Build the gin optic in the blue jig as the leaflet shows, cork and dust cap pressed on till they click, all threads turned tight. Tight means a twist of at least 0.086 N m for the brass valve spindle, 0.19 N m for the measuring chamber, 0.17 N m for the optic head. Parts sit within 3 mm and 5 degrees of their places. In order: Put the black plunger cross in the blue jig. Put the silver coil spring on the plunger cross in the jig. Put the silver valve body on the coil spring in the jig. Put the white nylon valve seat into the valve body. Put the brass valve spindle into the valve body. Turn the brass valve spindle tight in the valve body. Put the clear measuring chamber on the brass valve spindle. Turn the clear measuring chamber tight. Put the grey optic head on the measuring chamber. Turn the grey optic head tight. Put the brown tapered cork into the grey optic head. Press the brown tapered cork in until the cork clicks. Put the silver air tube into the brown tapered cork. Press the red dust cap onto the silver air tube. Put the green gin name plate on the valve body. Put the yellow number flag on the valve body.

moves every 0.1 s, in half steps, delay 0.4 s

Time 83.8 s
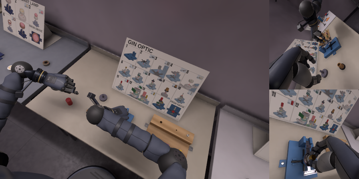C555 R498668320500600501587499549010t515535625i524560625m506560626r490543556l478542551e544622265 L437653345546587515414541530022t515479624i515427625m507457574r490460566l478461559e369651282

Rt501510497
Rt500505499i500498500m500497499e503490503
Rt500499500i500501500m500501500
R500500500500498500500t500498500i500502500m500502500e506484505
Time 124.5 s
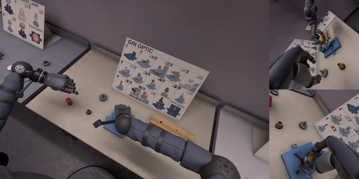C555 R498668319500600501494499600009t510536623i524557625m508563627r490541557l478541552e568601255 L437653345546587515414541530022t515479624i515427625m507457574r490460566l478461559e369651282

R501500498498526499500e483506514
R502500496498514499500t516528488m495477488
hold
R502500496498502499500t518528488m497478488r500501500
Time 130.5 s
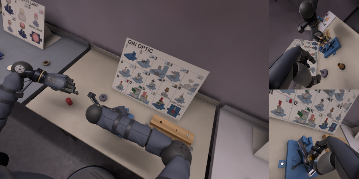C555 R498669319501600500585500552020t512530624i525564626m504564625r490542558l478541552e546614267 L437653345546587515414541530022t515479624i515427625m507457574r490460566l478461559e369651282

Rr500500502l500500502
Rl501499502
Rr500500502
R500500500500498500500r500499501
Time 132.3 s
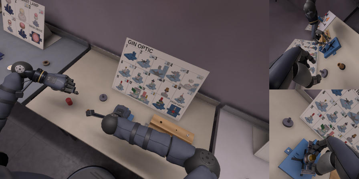C555 R498669320501600500525500597023t515528624i524566626m506565625r490540566l479539559e563605259 L437653345546587515414541530022t515479624i515427625m507457574r490460566l478461559e369651282

Rt500504500i500495500m500496500
Rt500505500i500494500m500495500
Rt500505500i500494500m500495500
Rt500504500i500494500m500495500
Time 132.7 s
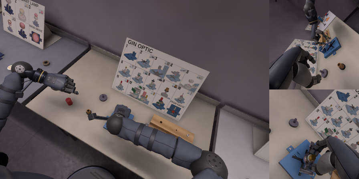C555 R498669320500600500518500598023t515528624i524566626m506565625r490540566l479539559e564604258 L437653345546587515414541530022t515479624i515427625m507457574r490460566l478461559e369651282

Rt501500500i499497500m500499500
Rt501511497i498494498m500495498r500500499l500500499
Rt502522492i498490496m499490495r500500497l500500497
Rt502522492m499490495l501500497
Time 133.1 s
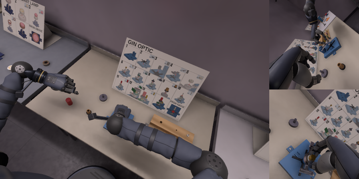C555 R498668320500600500518500598014t515532625i524560626m506561626r490540566l479539559e564604258 L437653345546587515414541530022t515479624i515427625m507457574r490460566l478461559e369651282

Ri498489496m500488494r500500497
Rt503521492m500488494r500500497l501501497
Ri497489496m500487494
R498500499500502500500t503522492r500500497
Ri498488496r500500497l500500498
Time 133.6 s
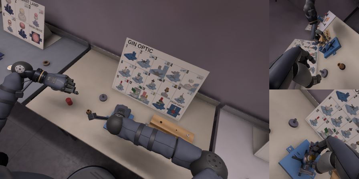C555 R498669320500600500518500598011t514534624i524558626m506561626r490540563l479539557e564604258 L437653345546587515414541530022t515479624i515427625m507457574r490460566l478461559e369651282

Rt504523491i498488495m499486493l500500498
R501500498500502500500t504524491r500501498
R501500498500508500500i497488495l500501499
R500500500500516500500t504525490r500501499l500501499
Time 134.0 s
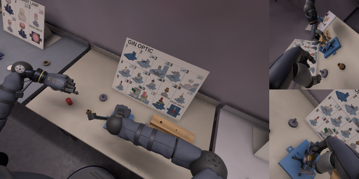C555 R498669320500600500519500598011t514534624i524558626m506561626r490540559l479540554e564605258 L437653345546587515414541530022t515479624i515427625m507457574r490460566l478461559e369651282

R500500500498532499500m500485493r499501499
R500500500498546499500t505528488i497486494m500484491l500501499e468516523
R500500500500560500500t506528488m500483491r499501499
R501500498500568500500t508528488r500501499
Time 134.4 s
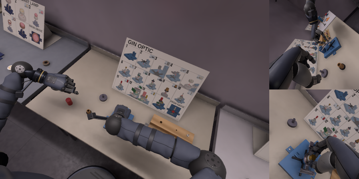C555 R498669320500600501524499597010t514534624i525558625m505561626r490541558l479541552e563605259 L437653345546587515414541530022t515479624i515427625m507457574r490460566l478461559e369651282

R498500499500564500500m501483491e449526525
R498500499500556500500
R501500498498544499500t512525489i495487495m501482491r500501499
R501500498497532501500
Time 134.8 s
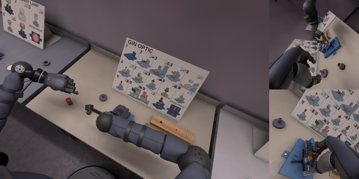C555 R498668320500600501561499579007t510536623i526557625m504560626r490542556l478542551e555611264 L437653345546587515414541530022t515479624i515427625m507457574r490460566l478461559e369651282

Rt510525489m501484492
R501500498500506500500
Ri496485494m502487494
hold
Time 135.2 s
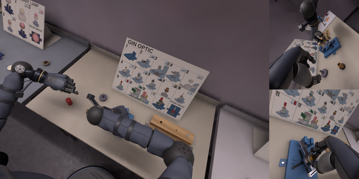C555 R498669320500600500584500555006t508537622i525557625m503559625r490543556l478542551e547615267 L437653345546587515414541530022t515479624i515427625m507457574r490460566l478461559e369651282

hold
hold
Rt505513496i498492497m501493497
Rt500501500i500499500m500499500
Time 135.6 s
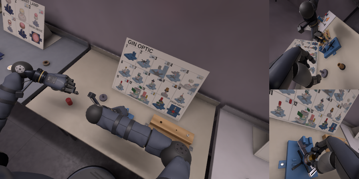C555 R498669320501600501585499552006t508538622i524558626m504559626r490543556l478542551e546615267 L437653345546587515414541530022t515479624i515427625m507457574r490460566l478461559e369651282

Rt500499500i500501500m500502500
Rt500498500i500503500m500503500
Rt501497500i500504500m500504500
Rt503494500i500507500m500505500r500499502l500499501
Rt506493501i499506500m501504500r500497503l501497503
Rt506495501i499503499r500498506l500498505
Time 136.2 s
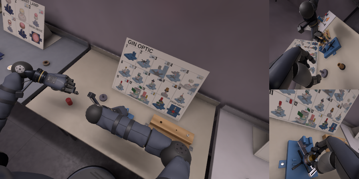C555 R498669320501600500585499552009t507535623i525559626m504560626r490543556l478542551e546615267 L437653345546587515414541530022t515479624i515427625m507457574r490460566l478461559e369651282

Rt504498501i499500500m502501500r500499504
Rt502500501l500500502
Rr500500502l501500502
hold
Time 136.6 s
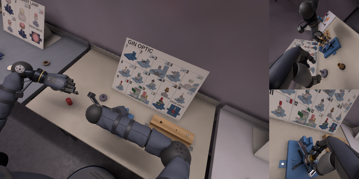C555 R498669320500600500585500552022t511529623i524566626m505565626r490541558l479540553e546615267 L437653345546587515414541530022t515479624i515427625m507457574r490460566l478461559e369651282

Rt501500500r500500502
Rr500500502l500500502
Rr500500502
Rr500500502l500500502 Lt500501500i500499500m500500501
Rr500500502 Lt500508502i501490502m499499510
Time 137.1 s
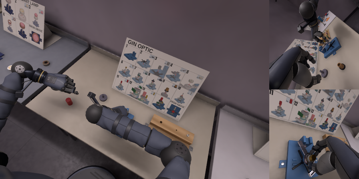C555 R498669320500600500585500552023t515528624i524565626m506566626r490540564l479539558e546615267 L437653345546587515414541530022t515479624i515427625m507457574r490460566l478461559e369651282

Lt500520502i503479502m498486535
Lt501527500i507473500m497457548
Lt501525497i506481497m499443538
Li506488497m502456516
Lm503475502
Lm502489499
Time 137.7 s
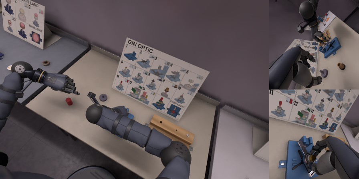C555 R498669320500600500585500552023t515528624i524565626m506566626r490540566l479539560e546615267 L437653345546587515414541530046t514492626i517411628m505452598r490460566l478461559e369651282

Lm500494500
hold
Rt500499500i500501500 Lt500495501i500502500m500502500
R501486498 L496498505497496501500t500486501i500510501m500511500
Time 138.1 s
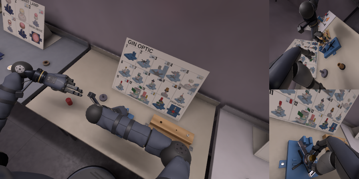C555 R498669320500600500585500552023t515528624i524565626m506566626r490540566l479539560e546615267 L437653345546587515414541530096t515512623i524395625m506398625r490460566l478461559e369651282

R503466499500498500500e509470509 L491498511495490502500t500484501i500513501m500512500
R506458496502490501500e525448507 L483498519489484504500t500487500i500513500m500512500
R513460490505478502500e540450494 L476498524486480507500i500512500m500512500
R522468486508470501500e556460477 L472500529485474509500t500493500i500505500m500511500
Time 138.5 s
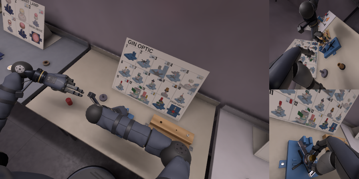C555 R498668320500600500585500552024t515527624i524566626m506566626r490540566l479539560e546615267 L437653345546588515413541529093t515507624i524398625m506398625r490460566l478461559e369651282

R531472481508466501500e564468465 L469502530485470509500i500505500m500505500
R536476479508464501500 L466504531483470510500i500501500m501500500
R537480477509464500500 L467504534484470511500t500493500i500504500m500501500r500500498l501500499
R537486477511464500500e565492437 L467508534484468511500t499500500i500501500m500501500r499500500l501500500
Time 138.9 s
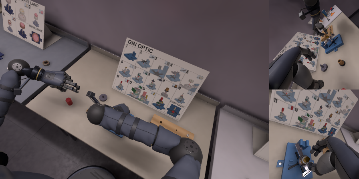C555 R500659318499600504577498564024t515527624i524566626m506566626r490540566l479539560e554605266 L432653350540591513408539512064t515493624i524414625m506414625r490460566l478461559e367649283

R537488477511464500500 L467510534486468511500i500501500m500502500
R537490475510464498500 L468510532489468510500t500503500m500501500r500500501
R540490474510464498500 L469512530489468510500
R540492474512464499500 L469516530488466512500
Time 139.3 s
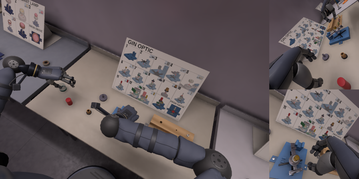C555 R508655314497599510557493582024t515527624i524566626m506566626r490540566l479539560e568601255 L425655357531595510406532486055t515487624i524417625m506416625r490460565l479461559e365647284

R539492476512466499500 L470518533490466513500
R539494476511466496500 L471522531491468511500
R539496476511464496500e536480411 L472526529491468511500
R540498474512464497500e528480409 L473530525492466514500
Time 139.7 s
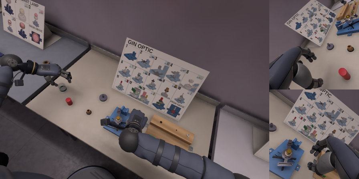C555 R516653309495598517533485593024t515527624i524566626m506566626r490540566l479539560e581598238 L417658364521598507411522461058t515490624i524417625m506416625r490460566l479461559e363645285

R538498473513466495500e522482411 L476530524493466515500
R538498473511466494500e514482419 L482532520494468513500
R540500474511466494500e511478422 L486532518495472511500
R541500477512466492500 L490530513498476510500
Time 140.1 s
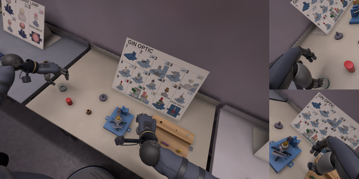C555 R524652304493597524507477597024t515527624i524566626m506566626r490540566l479539560e589594219 L411663370511599503422510439058t515490624i524417625m506416625r490460566l479461559e362645286

R539500476512466492500 L492524507499482508500
R537500475512466492500 L497514503498490504500
R537500475512466492500 L497504501499496502500
R539502476513466490500
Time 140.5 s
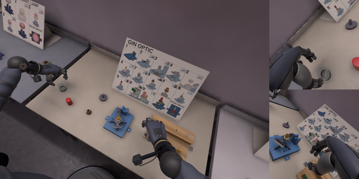C555 R533652298491595530481469593024t515527624i524566626m506566626r490540566l479539560e591589202 L407670374502600501436502423058t515490624i524417625m506416625r490460566l479461559e363646286

R541502477513466490500
R539502476513466490500
R538502478514468489500e495468496
R537504477512470488500e497488488
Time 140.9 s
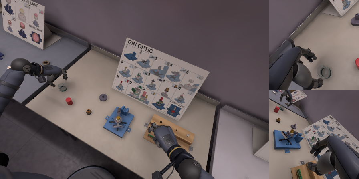C555 R541652293489592537457462582024t515527624i524566626m506566626r490540566l479539560e591582193 L406672375500600500440500420058t515490624i524417625m506416625r490460566l479461559e364646286

R533506475509472489500e498498484
R528504482509476491500
R521506487507482494500
R512504492503490497500 L500502500
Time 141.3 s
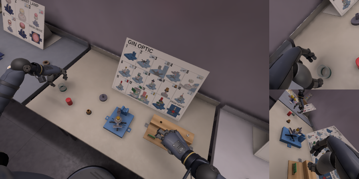C555 R549652288487589544436459565024t515527624i524566626m506566626r490540566l479539560e590574191 L406672375500600500440500420058t515490624i524417625m506416625r490460566l479461559e364646286

R503500497501496498500
hold
hold
L501514498
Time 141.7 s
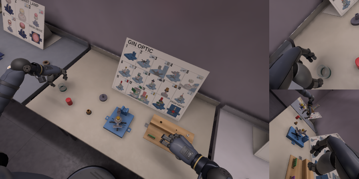C555 R554653285485587546426459553024t515527624i524566626m506566626r490540566l479539560e590575189 L406672375500600500440500420058t515490624i524417625m506416625r490460566l479461559e364646286

L501528498
L499536497
R500500500 L499536497
L500532500
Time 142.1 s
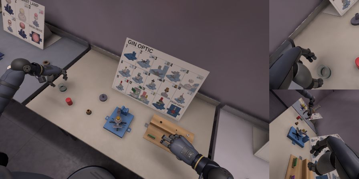C555 R554653285485587546425460553024t515527624i524566626m506566626r490540566l479539560e590574189 L406673374500600500440500420058t515490624i524417625m506416625r490460566l479461559e364646285

L500522500
L500512500
hold
L500500500
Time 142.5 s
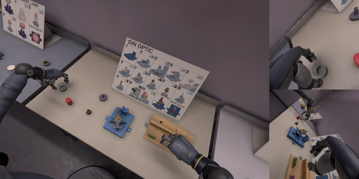C555 R554653285485587546425460553024t515527624i524566626m506566626r490540566l479539560e590574189 L406680374500600500440500420058t515490624i524417625m506416625r490460566l479461559e365648283

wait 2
Le477482503
Le452458509
Le441442513
Le445438515
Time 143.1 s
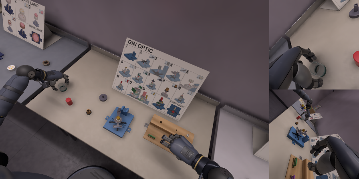C555 R554653285485587546425460553024t515527624i524566626m506566626r490540566l479539560e590574189 L406682374500600500440500420058t515490624i524417625m506416625r490460566l479461559e366648283

Le451436517
Le456434520
Lt500499500i500501500m500501500e461430524
Lt500495500i500505500m500505500e474446519
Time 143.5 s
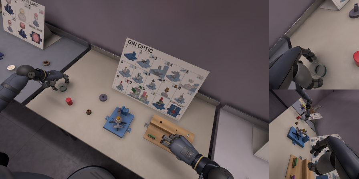C555 R554653285485587546425460553024t515527624i524566626m506566626r490540566l479539560e590574189 L406682374499600500440500420058t515490624i524417625m506416625r490460566l479461559e355637285

hold
Lt500495500i500505500m500505500
Lt500496500i500505500m500505500
Lt500496500i500505500m500505500
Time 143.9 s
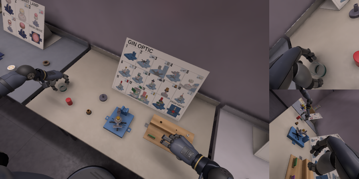C555 R554653285485587546426460553024t515527624i524566626m506566626r490540566l479539560e590574189 L406682374499600500440500420057t515489624i524417625m506417625r490460566l479461559e347624290

Lt500496500i500505500m500505500
Lt500496500i500505500m500505500
Lt500496500i500505500m500505500
Lt500501500i500501500m500505500
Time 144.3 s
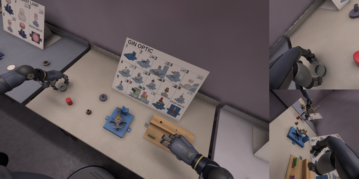C555 R554653285485587546426460553024t515527624i524566626m506566626r490540566l479539560e590574189 L406682374500600500440500420044t515483624i524424625m506424625r490460566l479461559e347624290

Lt500497499i500501499m500501499
Lt500491499i499503499m500502499r500500498l500500498
Lt501486498i499505499m500503499r500500497
L503486497500498500500t500490499l500500497
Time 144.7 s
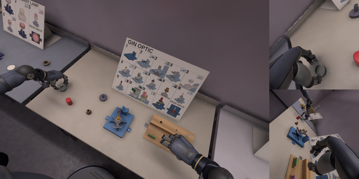C555 R554653285485587546426460553024t515527624i524566626m506566626r490540566l479539560e590574189 L406682374500600500440500420037t515481625i524428626m506429626r490460566l479461559e347624290

L509466495500496500500t500490498i500506499m500505498r500500497
L523446488500492500500i500507499m500506498r500500497l501499498
L541436477500486500500l501499498
L560434463500482500500t501489498i499506499r500500497l501499498
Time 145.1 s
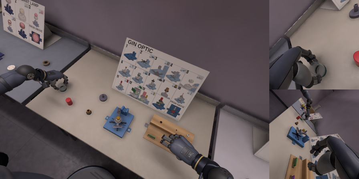C555 R554653285485587546425460553024t515527624i524566626m506566626r490540566l479539560e590574189 L406682374500600500440500420036t515479624i524428625m506428626r490460564l479460558e347623290

L577440456500478500500t501488498l500500498
L586450449500478500500r500500497l500500498
L592460447500478500500l500500498
L594468446498478499500r499499498l500499498
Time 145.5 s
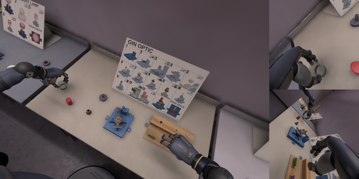C555 R554653285485587546425460553024t515527624i524566626m506566626r490540566l479539560e590574189 L413670370500600500446500416036t515480624i524429625m506429625r490460561l479460555e347622291

L595474444498478499500
L598480443500478500500e589558551
L598484443500478500500r500499499l500499499e608562548
L598488443500478500500e623564540
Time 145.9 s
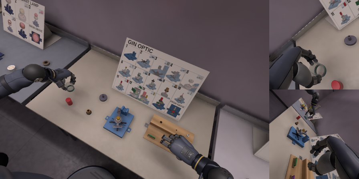C555 R554653285486587546425460553024t515527624i524566626m506566626r490540566l479539560e590574189 L431660359499600500461500408035t515480624i524429625m506429625r491460558l479459552e354628299

L598492443498478499500e634558529
L584494450498482499500r500498499
L563498462500486500500e581518519
L548500471500490500500e546476545
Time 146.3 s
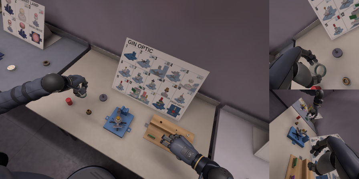C555 R554653285486587546425460553024t515527624i524566626m506566626r490540566l479539560e590574189 L452656347500600500477500403035t515480624i524429625m506429625r490458556l478458551e377641308

L542500475498492499500e521424584
L539502476498492499500e524398594
L547504473497488501500e548392589
L559506465497486501500e576396576
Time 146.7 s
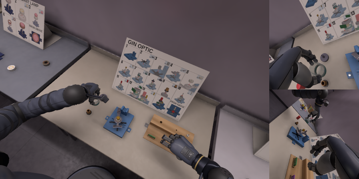C555 R554653285485587546426459553024t515527624i524566626m506566626r490540566l479539560e590574189 L469655337500600501489501401035t515480624i524429625m506429625r490457555l478458551e396644315

L566508460497484501500e597406557
L572512456498482499500e610426534
L574516457500482500500e614446514
L561520462500486500500e595468499
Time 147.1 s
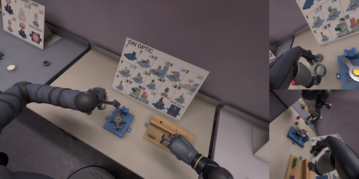C555 R554653285486588546425460553024t515527624i524566626m506566626r490540566l479539560e590574189 L479656332500600501497501400035t515480624i524429625m506429625r490457555l478458551e406623333

L544522471498490499500e567482493
L522516486498494499500e533494495
L508506497
hold
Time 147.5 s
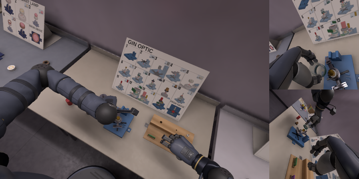C555 R554653285485587546425460553024t515527624i524566626m506566626r490540566l479539560e590574189 L494659323500600501510501400035t515480624i524429625m506429625r490457555l478458551e429610337

hold
Lt502489498i499506499
L498502499502500501500e504494500
L498508499504500502500e508488501
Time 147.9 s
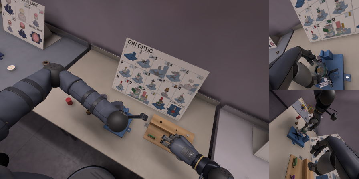C555 R554653285485587546425460553024t515527624i524566626m506566626r490540566l479539560e590574189 L498661320500600500514500401035t515479624i524429625m506429625r490457555l478458551e434610336

L500510500e511486500
L500510500502500501500e508488501
L500508500e506488501
L498506499e506488501
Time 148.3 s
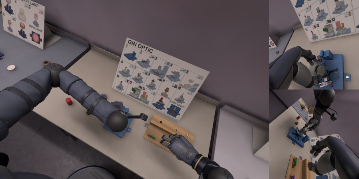C555 R554653285485587546425460553024t515527624i524566626m506566626r490540566l479539560e590574189 L498662320500600501514501401035t516480624i524429625m506429625r490457555l478458551e434609336

L498504499
hold
L500500500
hold
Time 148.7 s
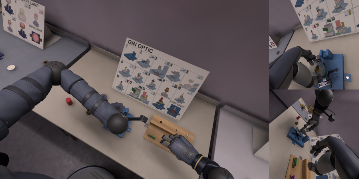C555 R554653285485587546426459553024t515527624i524566626m506566626r490540566l479539560e590574189 L498664320499600502514503401035t516480624i524429625m506429625r490457555l478458551e436606337

L500500500500502500500
L500500500498512499500e492480507
L498500499495524498500e484464512
L497500501496548500500
L498502499497572501500e445460519
